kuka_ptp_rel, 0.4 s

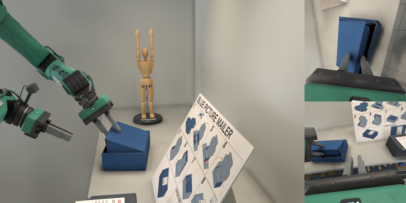R joints 37 29 -97 122 -27 -93 90, 436 -51 926, 87 4 -49, 7 -100 5, 14. L joints 32 35 -67 110 13 -74 -26, 546 133 869, 55 -4 -84, -83 6 -55, 32. Torso joints 779. Base. Camera 686 -1003 1266, 0 97 -25, 100 -1 -3

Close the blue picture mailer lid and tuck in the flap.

R: PTP_REL {A1 -0.02, A2 0.05, A3 -0.02, A4 0.03, A5 -0.04, A6 0.02, A7 0.03}
L: PTP_REL {A1 -2.92, A2 0.37, A3 -1.03, A4 -0.17, A5 -8.70, A6 3.91, A7 3.47}
L: GRIP(30.9)
